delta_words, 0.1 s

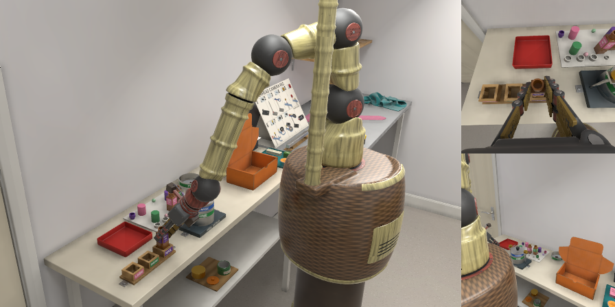R -208 831 1245, -52 79 33, 53 0 85, 29. Base. Camera 913, 1 40 92, 100 -1 0

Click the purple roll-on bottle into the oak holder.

R down 15 tipaway 0 close 29 B500500500
